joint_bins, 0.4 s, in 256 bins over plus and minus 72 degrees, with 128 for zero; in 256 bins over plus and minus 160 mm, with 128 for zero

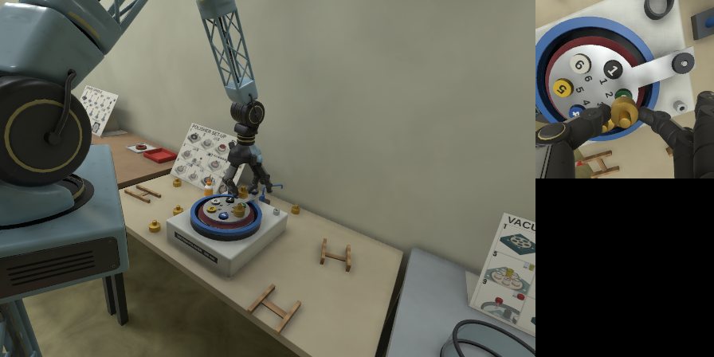R joints -42 39 -15 118 20 24 9, 568 283 197, 4 0 -100, 100 5 4, 33, tips 0 -30 175, 30 105 172, 0 27 177, -30 95 176. Torso joints 647. Base. Camera 162 -456 630, 52 75 -41, 85 -51 13

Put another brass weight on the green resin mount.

130 132 130 127 129 124 127 30 128 128 128 128 128 128 128 128 128 128 128 128 128 128 128 128
